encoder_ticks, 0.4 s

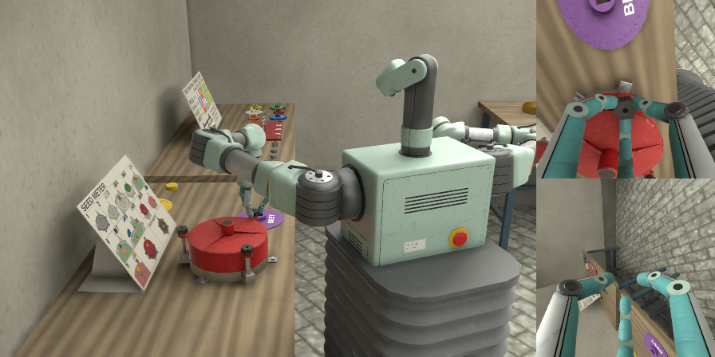R joints 80 66 -79 130 65 -100 -39, 557 -354 235, 79 -21 -58, -35 61 -71, 38, tips 0 -27 147, 23 14 146, -23 13 146. L joints 97 31 -108 77 127 -93 156, 586 214 117, -1 0 -100, -9 -100 0, 26, tips 0 20 146, 19 -10 146, -18 -11 146. Torso joints 375. Base. Camera -939 618 844, 89 -27 -37, -30 -95 -3
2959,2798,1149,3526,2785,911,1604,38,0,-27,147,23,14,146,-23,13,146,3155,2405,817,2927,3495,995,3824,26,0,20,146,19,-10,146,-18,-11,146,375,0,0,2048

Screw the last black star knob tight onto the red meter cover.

2959,2797,1149,3525,2785,911,1604,37,0,-27,146,23,14,146,-23,13,146,3110,2415,904,2927,3466,929,3411,11,0,-5,131,-12,6,124,13,9,122,375,0,0,2048
